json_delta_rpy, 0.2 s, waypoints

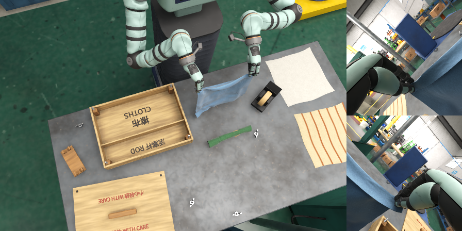R 471 -119 1113, 41 4 -91, 91 10 41, 0, tips 12 35 105, 18 40 105, 3 42 105. L 472 112 1113, 41 -4 -91, -91 9 -41, 0, tips 12 -32 106, 19 -43 106, 3 -42 106. Base. Camera 849 -361 2091, -29 10 -95, 31 95 1

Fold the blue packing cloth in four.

{"right": {"position": {"x": 5.2, "y": -0.1, "z": -0.5}, "thumb": {"thumb_x": 1.5, "thumb_y": 12.4, "thumb_z": -4.2}, "index": {"index_x": -1.0, "index_y": -5.8, "index_z": -2.4}, "middle": {"middle_x": 0.7, "middle_y": -4.2, "middle_z": -2.1}}, "left": {"position": {"x": 4.3, "y": 0.3, "z": -0.5}, "thumb": {"thumb_x": 1.7, "thumb_y": -14.9, "thumb_z": -4.8}, "index": {"index_x": -2.3, "index_y": 9.1, "index_z": -3.4}, "middle": {"middle_x": 0.9, "middle_y": 6.0, "middle_z": -2.5}}, "base": {"forward": -0.2, "left": 0.0, "turn_left": 0.0}}
